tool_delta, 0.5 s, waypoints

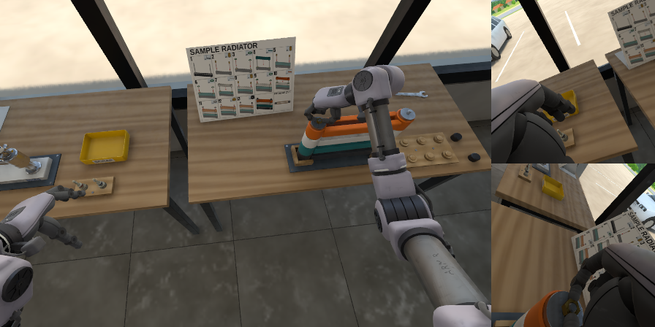R 234 629 457, 1 100 0, -92 1 39, 5, tips 16 31 108, 22 58 109, 5 45 63, -12 43 56, -28 40 51. L -382 538 123, 19 98 6, 30 0 -95, 96, tips 15 12 123, 26 -105 124, 5 -106 125, -16 -106 122, -40 -102 103. Base. Head -17 64. Camera 874, 0 90 44, 100 0 0

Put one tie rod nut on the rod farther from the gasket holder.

R500496500499500622495t501507497i499492496m500500501r500500500l500501499 L500500500500500500500 B500500500 E500500
